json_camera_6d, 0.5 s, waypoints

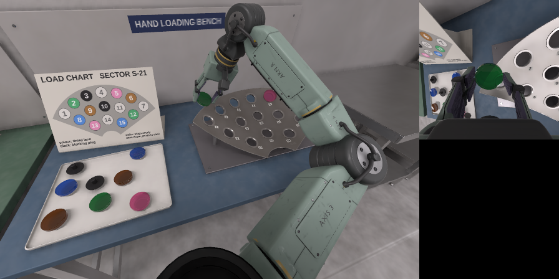R -15 -149 556, -38 45 81, 92 13 36, 56. Base. Head 0 42. Camera 1335, 0 -74 -67
{"arm": {"position": [-0.015, -0.149, 0.556], "rotation": [-0.056, -0.883, 0.466, 0.923, 0.132, 0.361], "gripper": 0.056}, "base": [0.000, 0.000, 0.000], "head": [0.002, 0.738]}

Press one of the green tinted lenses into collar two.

{"arm": {"position": [0.068, -0.144, 0.611], "rotation": [0.006, -0.906, 0.424, 0.905, 0.185, 0.383], "gripper": 0.047}, "base": [0.000, 0.000, 0.000], "head": [0.003, 0.738]}
